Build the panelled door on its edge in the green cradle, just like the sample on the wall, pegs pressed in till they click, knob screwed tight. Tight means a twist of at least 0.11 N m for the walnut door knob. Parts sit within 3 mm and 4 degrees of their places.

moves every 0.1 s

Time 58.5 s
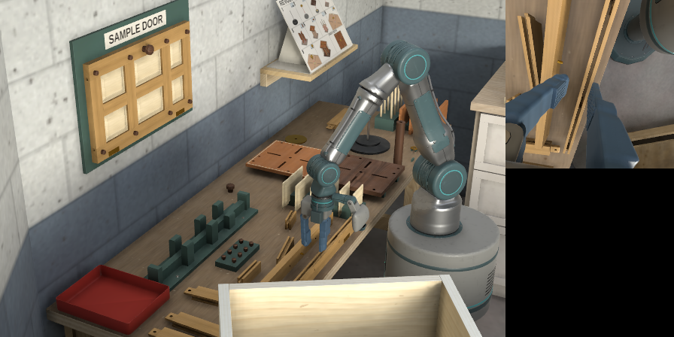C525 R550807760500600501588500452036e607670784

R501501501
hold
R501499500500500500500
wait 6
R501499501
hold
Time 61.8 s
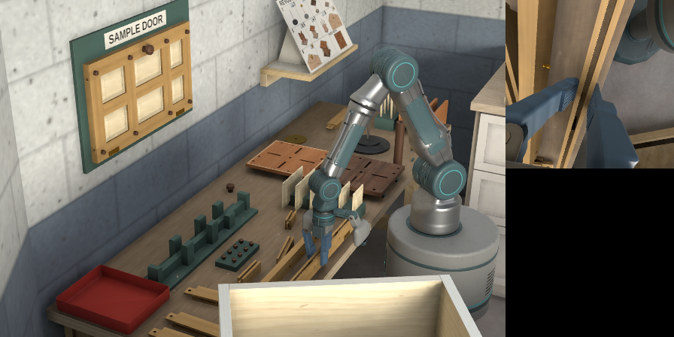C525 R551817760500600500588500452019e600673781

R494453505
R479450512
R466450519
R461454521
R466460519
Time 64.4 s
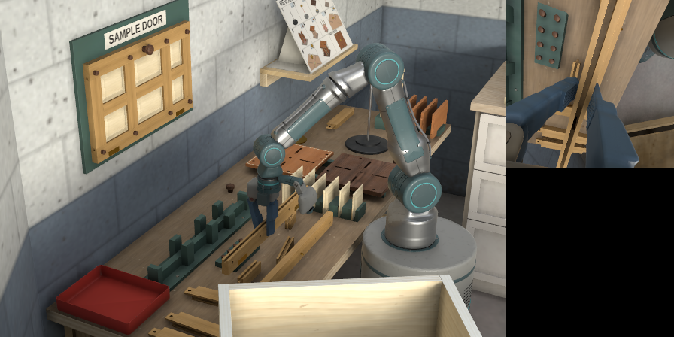C525 R511787749500600500588500452019e587668770

hold
hold
R492499508
R481499516
R466501527
R456502536
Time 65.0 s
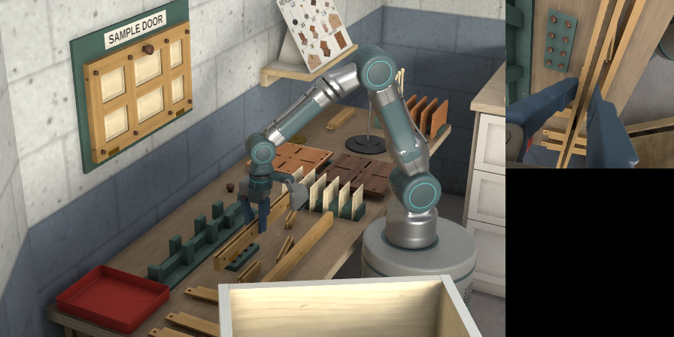C525 R503787755500600500588500452019e581671771

R450502541
R450502542
R450502541501501501500
R449502541
R449502541
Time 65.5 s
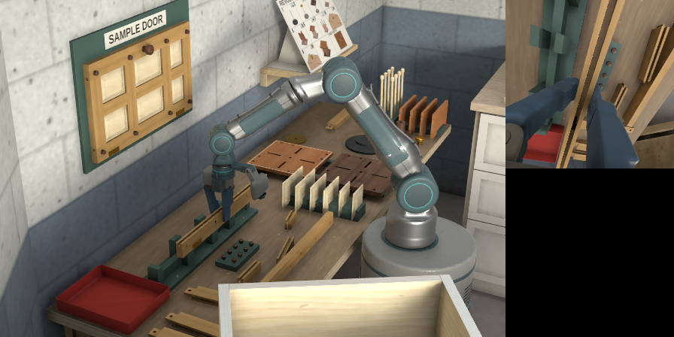C525 R479789775501600500588499452019e560682778

R452503539
R465508529
R480513516
R493513506
R499509501
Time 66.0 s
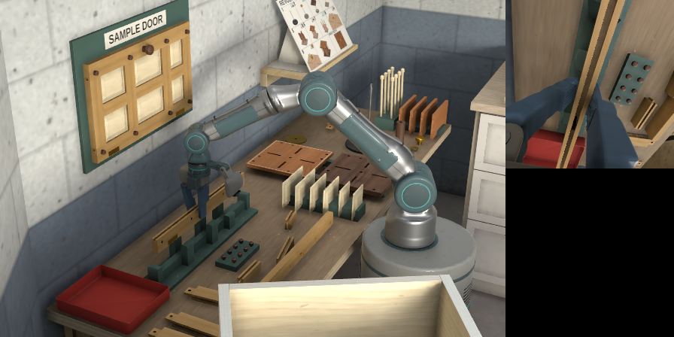C525 R460795790500600500588500452019e547693784

R502503500
hold
R501498500
hold
hold
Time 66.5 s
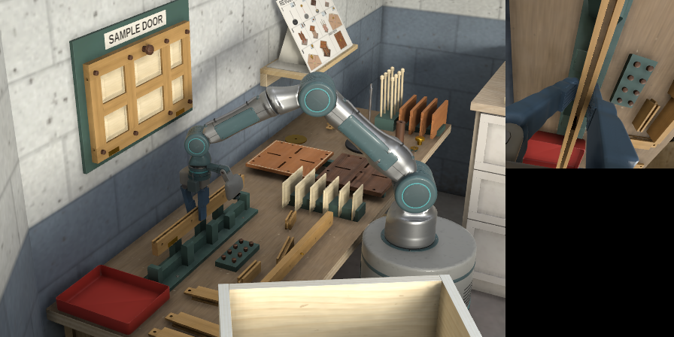C525 R460797790500600500587500452019e547693784

hold
hold
hold
R503499500
R503500499500499500500
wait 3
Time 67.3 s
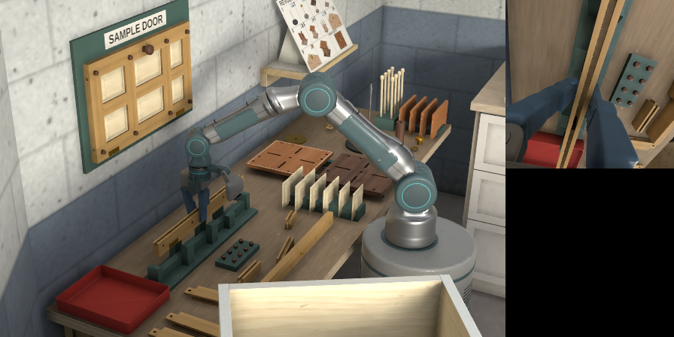C525 R460797790500600500588500452019e547693784

R502501500
R502505500
R502509500
R501510501
R501511501
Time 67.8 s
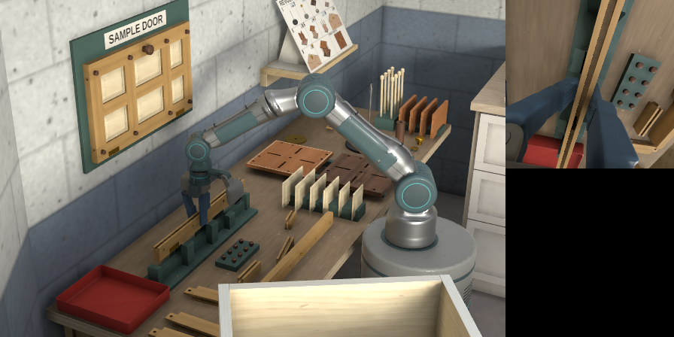C525 R461802790500600500588500452019e546695784

R501511500
R501512500
R501512500
R502511501
R502508501
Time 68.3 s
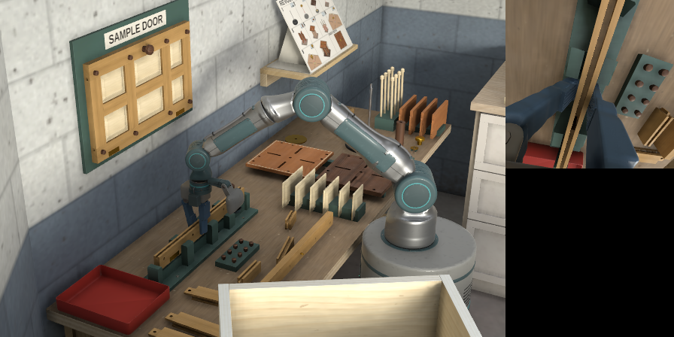C525 R461809790500600500588500452019e543697784

R501503500
R501500500500500501500
hold
hold
R501499500500500500510
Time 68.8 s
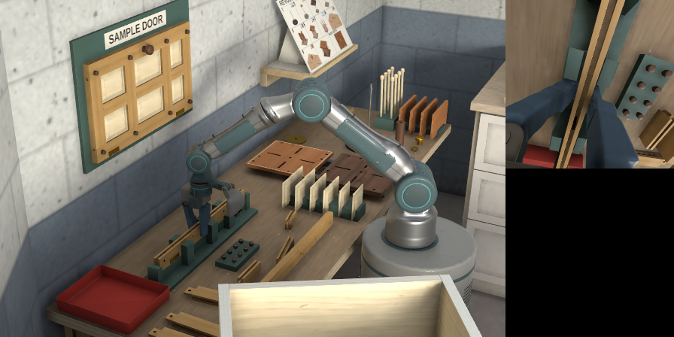C525 R461810790499600500588501452019e543698784

hold
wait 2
R501499501
hold
hold
R502490500
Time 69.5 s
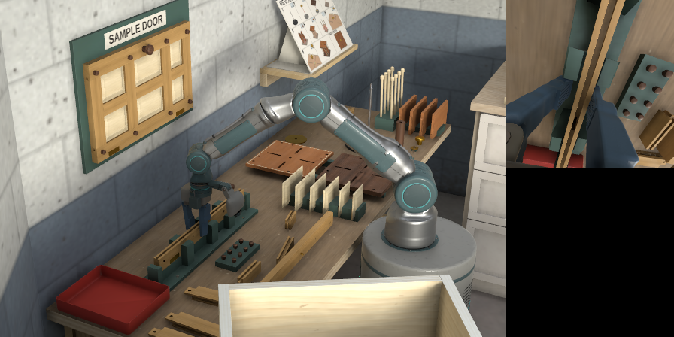C525 R461810790500600500588501452029e543698784

R503480499
R504466500
R505458505500500500525
R512459525
R521467547
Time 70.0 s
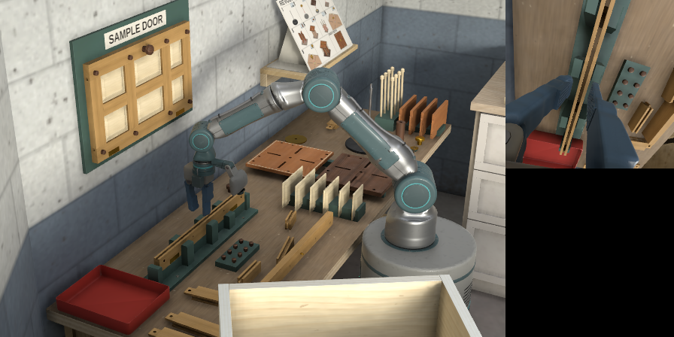C525 R464793796499600501588501452035e550690785

R527475560
R528481563
R529488564
R529494565
R530500566
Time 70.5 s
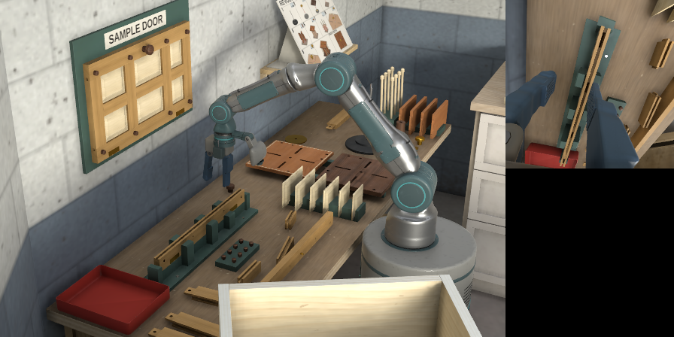C525 R479786829499600500588501452054e561684798

R529504566
R529510565
R529515564
R528521562
R527525560
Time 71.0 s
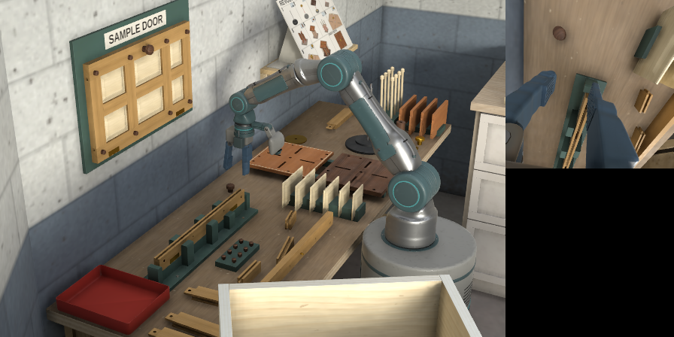C525 R494794863499600500588500452054e565686814

R524529555501500500500
R521529548
R516522534
R510513521501500500500
R504505509
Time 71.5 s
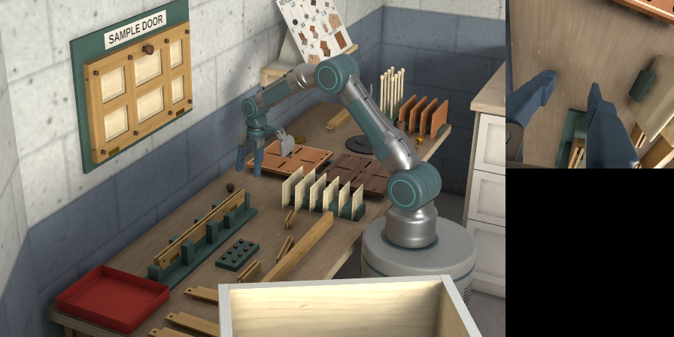C525 R503805883499600500588501452054e565693827

hold
hold
hold
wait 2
R500499498
R500499497
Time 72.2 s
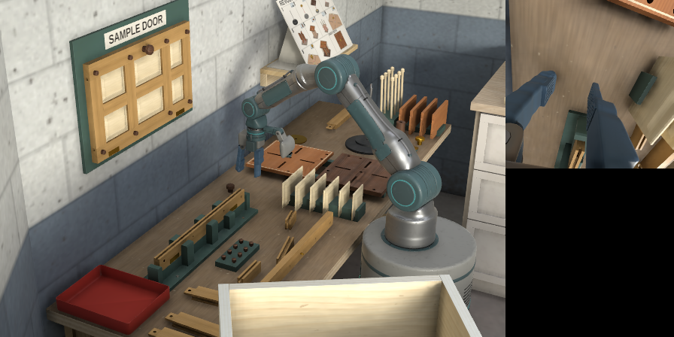C525 R502805883499600500588501452054e565694827

hold
hold
hold
B499497500
B498490500
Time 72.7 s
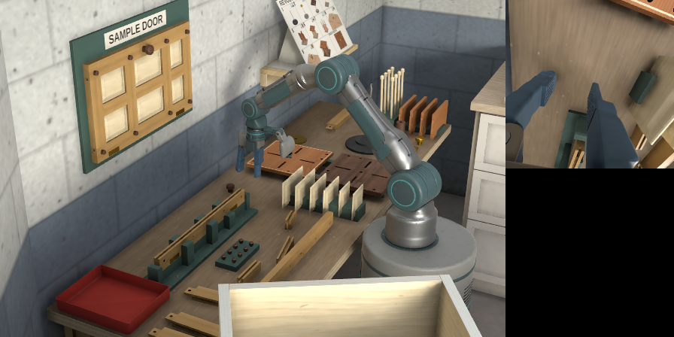C525 R503806883499600500588501452054e565694828

B496479500
B494467500
B491456500
B489448500
B488441500
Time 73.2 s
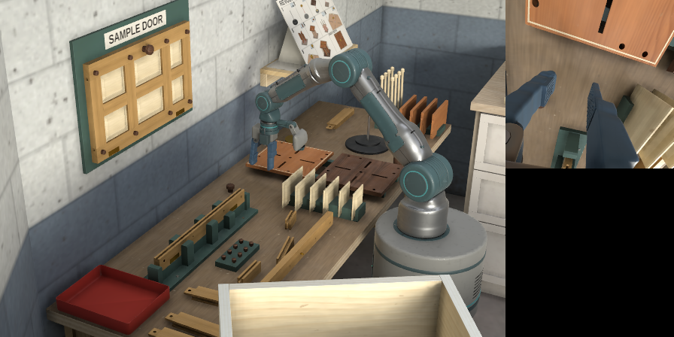C525 R516805900499600500588501452054e577694842

B487436500
B487434500
B487434499
B487435499
B487439500
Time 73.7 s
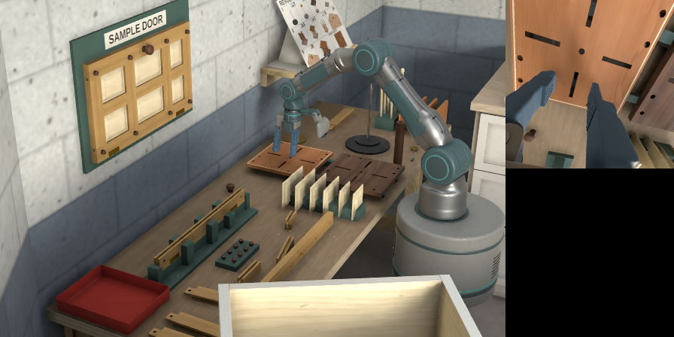C525 R538806928499600500588501452054e598694870

B489446500
B491454500
B492463500
B494474500
B497486500
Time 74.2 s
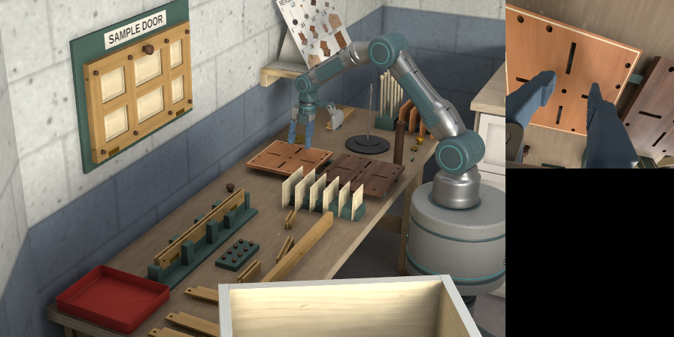C525 R551805944499600500588501452054e612694888

hold
hold
hold
hold
R491496509506500497500
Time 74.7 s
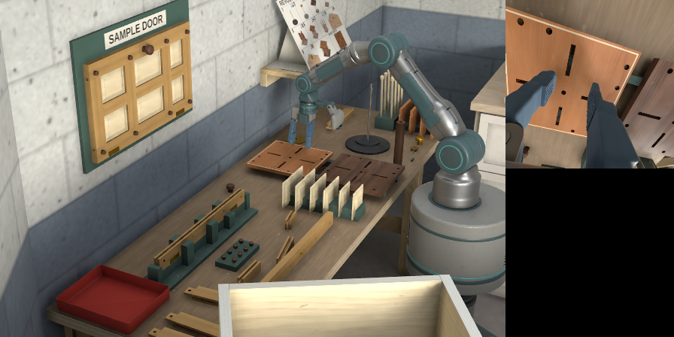C525 R551805945500600501588501452054e613694889

R481494520514500493500
R479495534522500488500
R488495548528500485500
R509497558532499484500
R530499562532499484500
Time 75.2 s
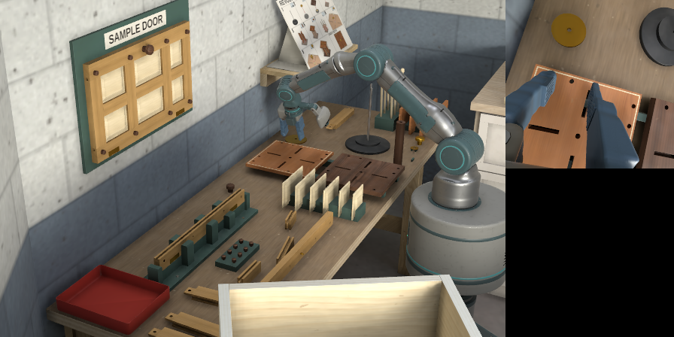C525 R548804967523588542588500453054e602704889

R541501563529499486500
R542502563525500488500
R543503561519500490500
R543504559514500493500
R543505559510499495500
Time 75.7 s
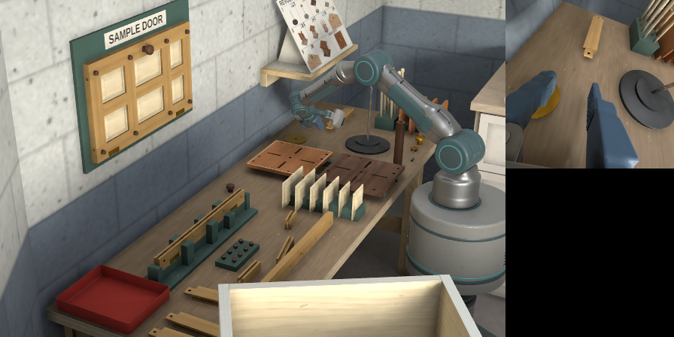C525 R570807999537563568588500453054e603712899

R541506560508499496500
R539507560
R536508561504500499500
R535508562
R532509559
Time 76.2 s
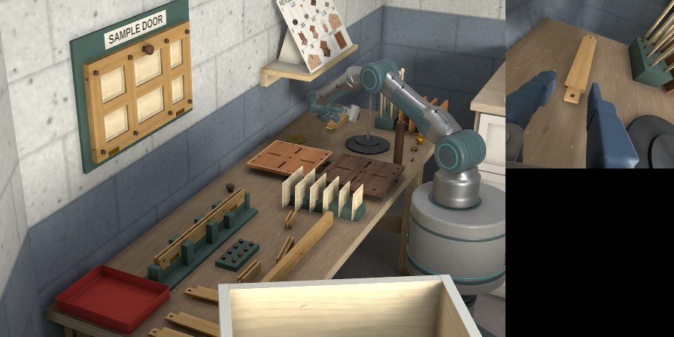C525 R589812999539558572588500453054e611726916

R525508543
R515507525
R506503510
hold
hold
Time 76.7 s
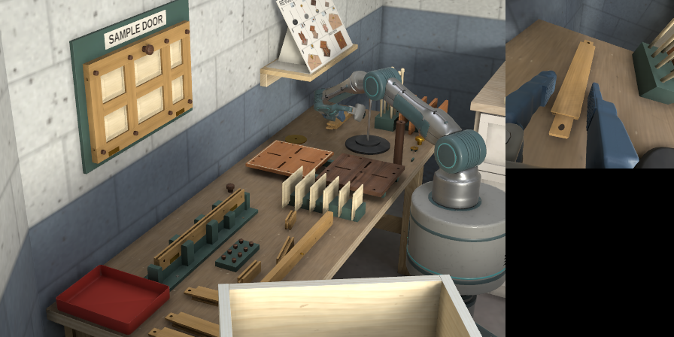C525 R594815999538558572588500453054e615735922

hold
hold
hold
R501497499
hold
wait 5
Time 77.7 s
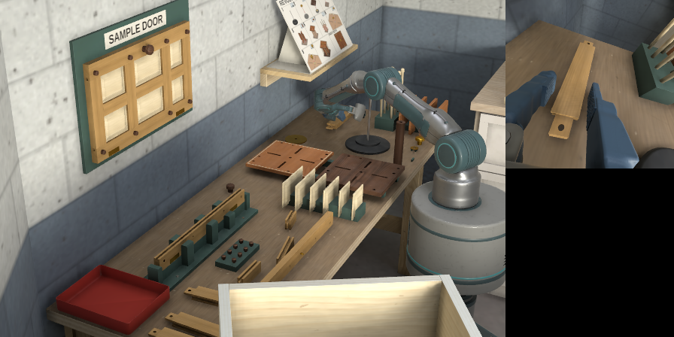C525 R594815999538557572588500453054e615735922

R502502505
R504507511
R507511514
R507510513
R505506510
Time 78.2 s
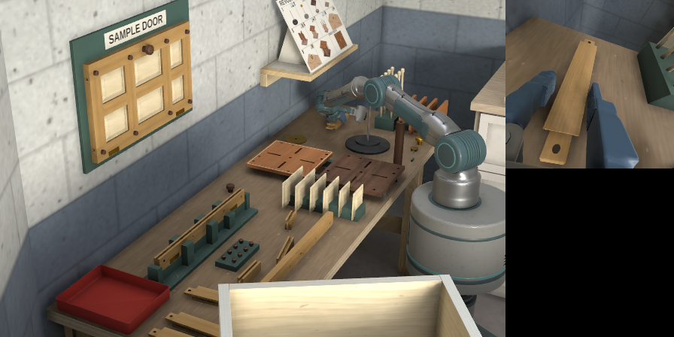C525 R597819999538558572588500453054e616743926

R502502506
hold
R500498499
R500498499500500500460
R500498499500500500460
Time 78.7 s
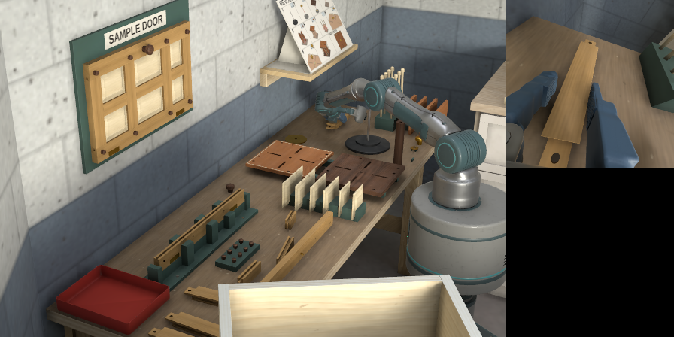C525 R597820999538558572588500453045e617746926

R501498498500500500460
R501498498500500500490
R501498498500500500490
R501498499500500500490
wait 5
R499489495
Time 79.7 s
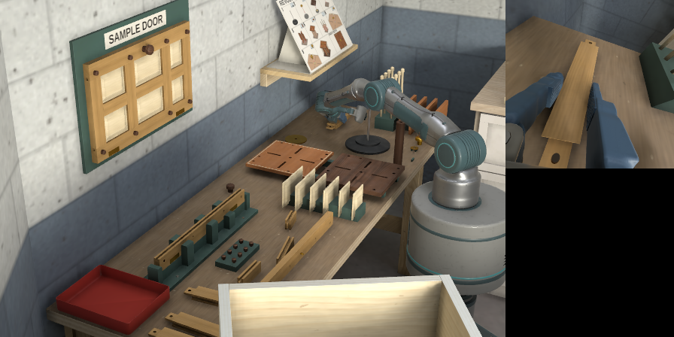C525 R597820999538558572588500453044e617746927

R496480489
R486477472
R477484453
R473487442
R474487439
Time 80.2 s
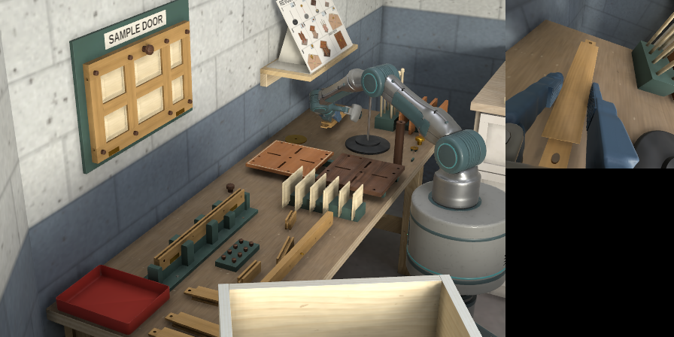C525 R588812999538557573589500453044e612729918

R478484439
R482479438
R488474438
R493470438
R498467439500501499500
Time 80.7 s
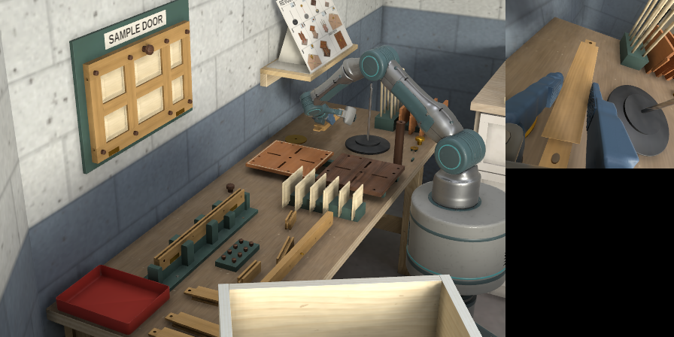C525 R579802999538557573589501454044e608707900

R501466440
R506465441
R510465442
R515465443
R519466443
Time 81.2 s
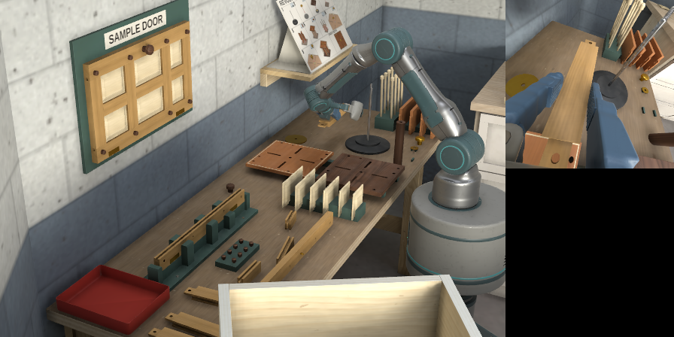C525 R581786973538557573589500454044e616686879

R524468444
R529471445
R534476446
R538480449
R538484454
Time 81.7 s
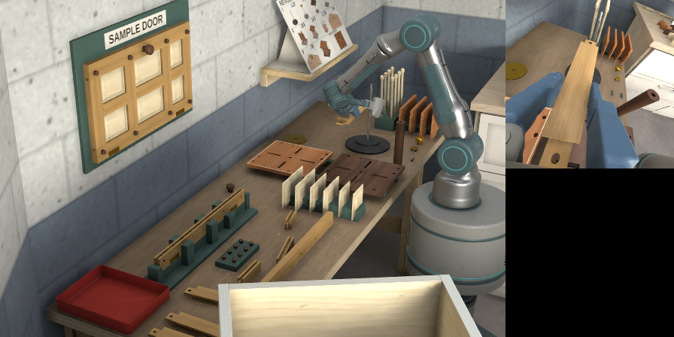C525 R598771942538557573589500454044e634670860

R535487461
R526491472
R516495483
R507498492
R503498497
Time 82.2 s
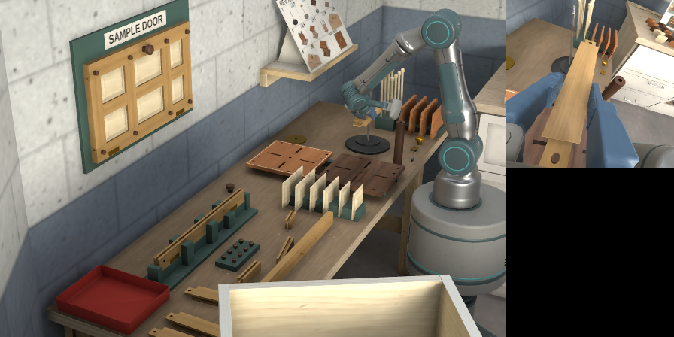C525 R609767929539557572588500453044e646666851

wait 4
R501499500
hold
hold
hold
B500502500
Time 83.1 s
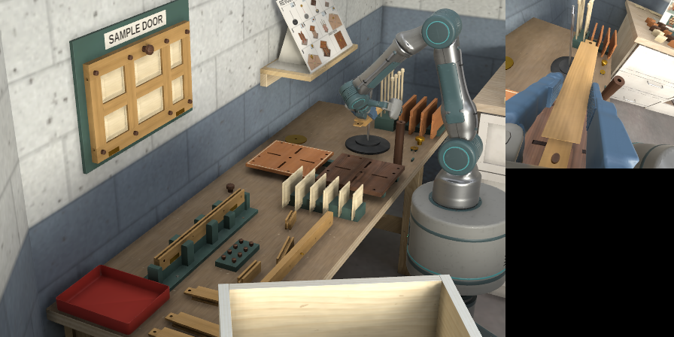C525 R609767929539557572588500453044e646665851

B500509500
B501519500
B501530500
B501540500
B501549500
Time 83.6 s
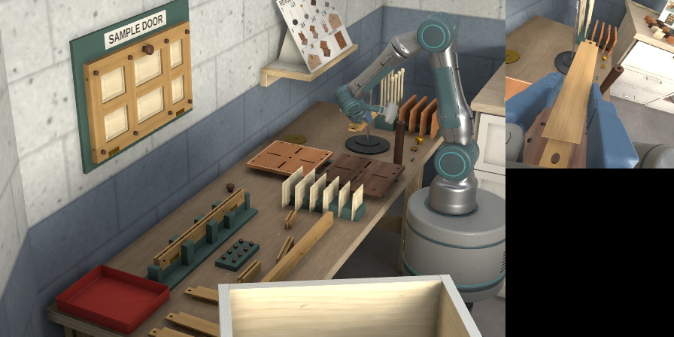C525 R603767916539557572588500453044e640665841

B502556500
B502562500
B502567500
B502569500
B503570500
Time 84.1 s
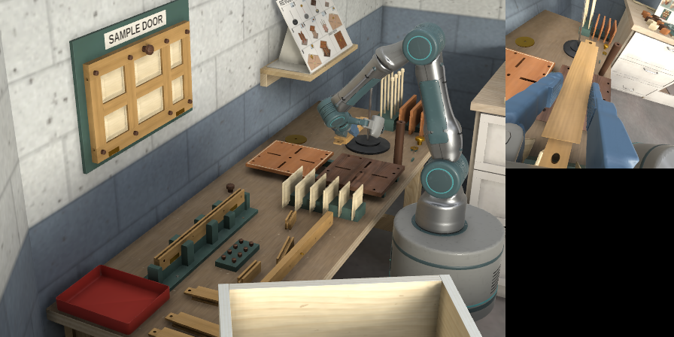C525 R586767886539557572588500453044e625665812

B503569500
B502567500
B502563500
B502557500
B502549500
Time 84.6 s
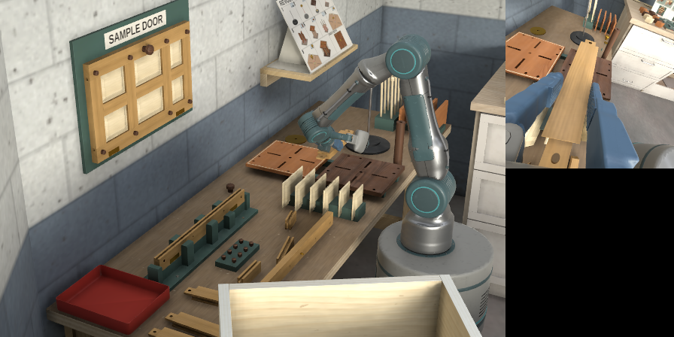C525 R570767857539557572588500453044e608665782

B501541500
B501532500
B500521500
B500510500
hold
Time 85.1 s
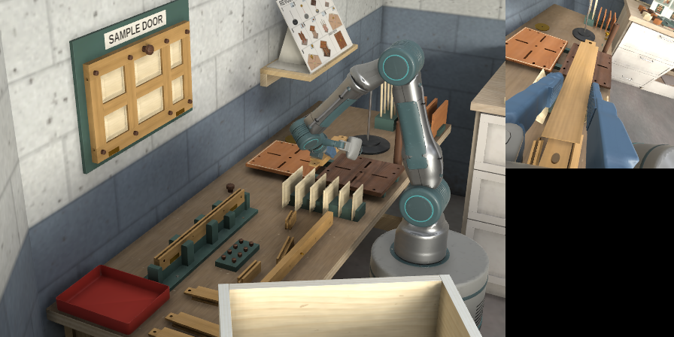C525 R565767846539557572588500453044e601665769

hold
hold
hold
R499502490
R497506479
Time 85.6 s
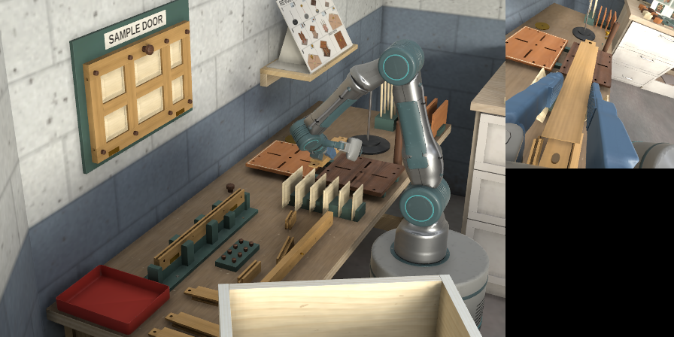C525 R564768844539557572588500453044e601665769

R493513463
R490519449
R488523439
R488524436
R488525435
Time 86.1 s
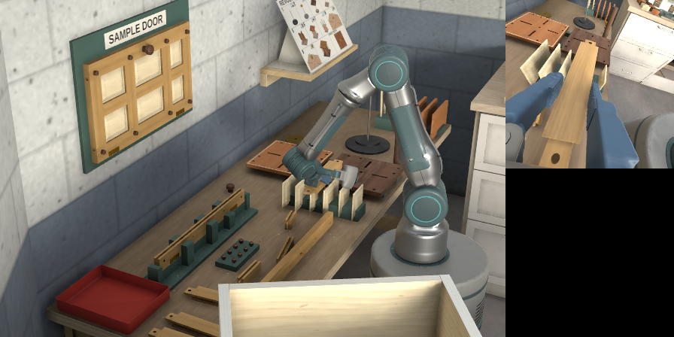C525 R558779815539556573588500453044e592668763

R488525435
R488525435
R488525436499501501500
R488525436
R488525436
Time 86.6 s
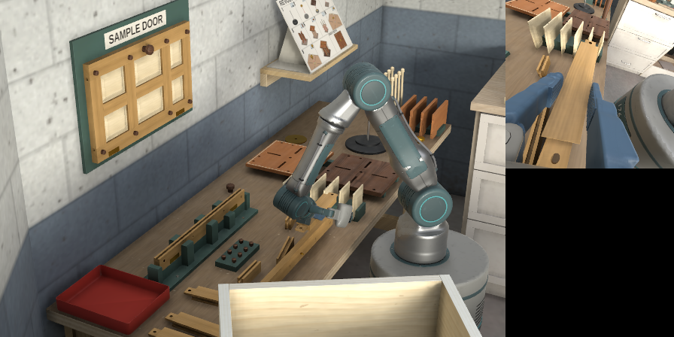C525 R551793781539556573588501453044e576675748

R488525436
R487525436
R488525437
R489526441
R493529462
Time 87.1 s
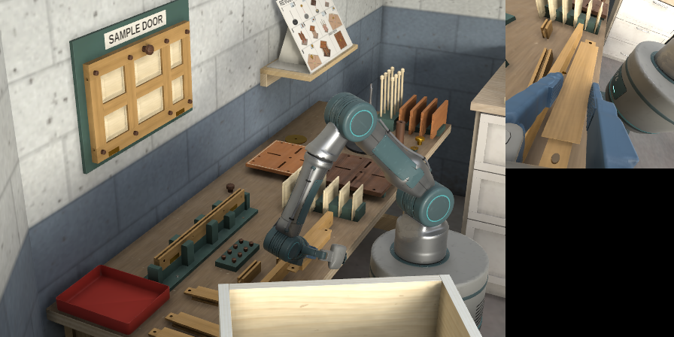C525 R544806749539557573588501453044e564688727

R498532484
R500530498
R501524500
R501515500
R501509500500500501513
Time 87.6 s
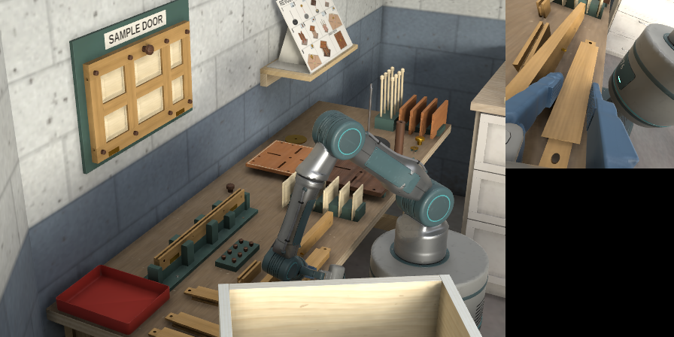C525 R543819747539557572588500452044e556698721

hold
R501501500500500500500
hold
hold
hold
